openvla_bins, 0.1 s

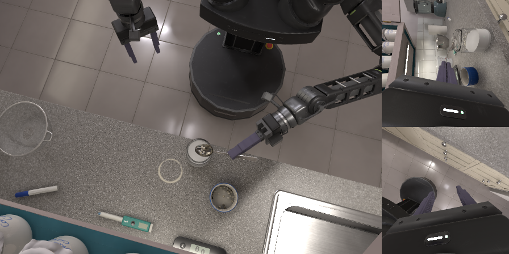R -140 -228 880, 7 37 93, -90 42 -10, 66. L 121 76 815, -82 57 6, 27 27 92, 2. Camera 968, 0 -22 -98

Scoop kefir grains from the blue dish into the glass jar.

128 128 128 128 128 128 152 125 127 124 125 142 125 0
